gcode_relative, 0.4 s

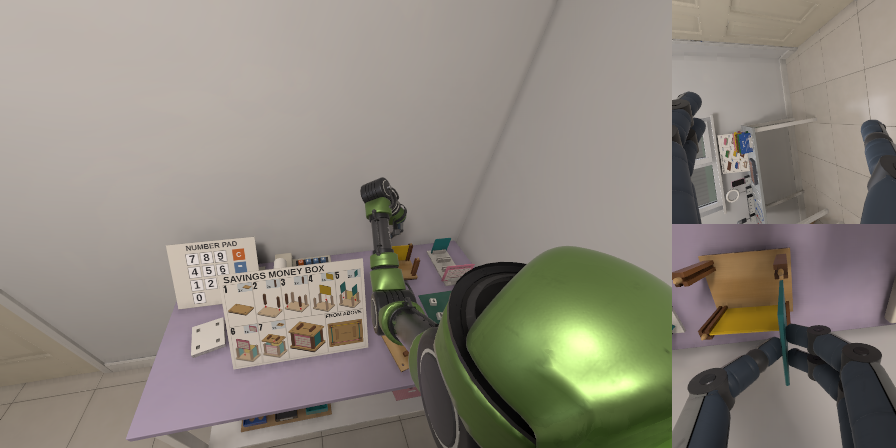R 558 -602 199, 13 -8 -99, 48 88 -1, 0, tips 0 -8 145, 12 8 146, -12 8 146. L 446 487 201, 72 53 -44, -36 -26 -90, 126, tips 0 75 145, 12 -74 147, -12 -74 147. Base. Head -35 40. Camera 103 -50 834, 63 -44 -64, -57 -82 0

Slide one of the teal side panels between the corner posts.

T1 G91 G1 X-0.1 Y-0.6 Z-3.6 A0.3 B0.0 C0.0 S0.0
